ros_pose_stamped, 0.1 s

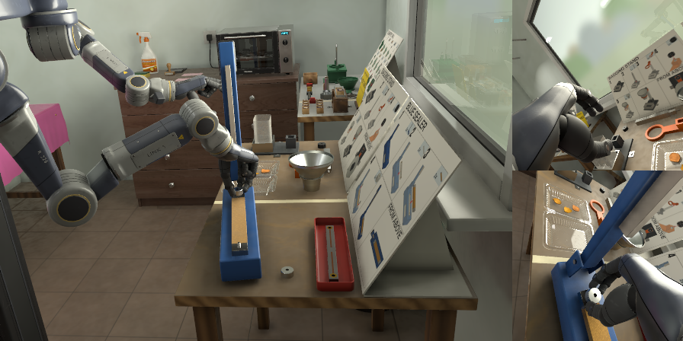R 496 54 86, -1 0 -100, 69 72 0, 18, tips 15 30 124, 24 63 126, 6 62 125, -10 43 56, -22 42 50. L 459 378 220, 68 17 -71, -69 -18 -70, 47, tips 15 -16 124, 23 -77 126, 6 -78 126, -10 -40 66, -22 -39 59. Base. Camera 511 -1008 554, 3 93 -37, 100 -6 -7
right_pose: {position: {x: 0.4960, y: 0.0538, z: 0.0856}, orientation: {x: -0.373, y: -0.928, z: 0.001, w: 0.003}}
right_gripper: {position: 0.0179}
right_thumb: {thumb_x: 0.0150, thumb_y: 0.0297, thumb_z: 0.1242}
right_index: {index_x: 0.0240, index_y: 0.0628, index_z: 0.1256}
right_middle: {middle_x: 0.0056, middle_y: 0.0624, middle_z: 0.1247}
right_ring: {ring_x: -0.0098, ring_y: 0.0429, ring_z: 0.0557}
right_little: {little_x: -0.0218, little_y: 0.0419, little_z: 0.0505}
left_pose: {position: {x: 0.4594, y: 0.3779, z: 0.2197}, orientation: {x: -0.730, y: 0.568, z: -0.235, w: 0.299}}
left_gripper: {position: 0.0465}
left_thumb: {thumb_x: 0.0147, thumb_y: -0.0161, thumb_z: 0.1244}
left_index: {index_x: 0.0234, index_y: -0.0773, index_z: 0.1257}
left_middle: {middle_x: 0.0061, middle_y: -0.0779, middle_z: 0.1258}
left_ring: {ring_x: -0.0102, ring_y: -0.0403, ring_z: 0.0661}
left_little: {little_x: -0.0217, little_y: -0.0389, little_z: 0.0591}
base: {forward: 0.0000, left: 0.0000, turn_left: 0.000}

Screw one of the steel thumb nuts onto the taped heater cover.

right_pose: {position: {x: 0.4960, y: 0.0543, z: 0.0850}, orientation: {x: -0.557, y: -0.831, z: 0.001, w: 0.003}}
right_gripper: {position: 0.0029}
right_thumb: {thumb_x: 0.0162, thumb_y: 0.0429, thumb_z: 0.1209}
right_index: {index_x: 0.0227, index_y: 0.0556, index_z: 0.1236}
right_middle: {middle_x: 0.0055, middle_y: 0.0569, middle_z: 0.1224}
right_ring: {ring_x: -0.0099, ring_y: 0.0432, ring_z: 0.0556}
right_little: {little_x: -0.0211, little_y: 0.0411, little_z: 0.0508}
left_pose: {position: {x: 0.4592, y: 0.3777, z: 0.2197}, orientation: {x: -0.730, y: 0.568, z: -0.235, w: 0.299}}
left_gripper: {position: 0.0464}
left_index: {index_x: 0.0234, index_y: -0.0777, index_z: 0.1257}
left_middle: {middle_x: 0.0061, middle_y: -0.0772, middle_z: 0.1251}
left_ring: {ring_x: -0.0102, ring_y: -0.0404, ring_z: 0.0663}
left_little: {little_x: -0.0212, little_y: -0.0392, little_z: 0.0592}
base: {forward: -0.0002, left: -0.0001, turn_left: 0.000}
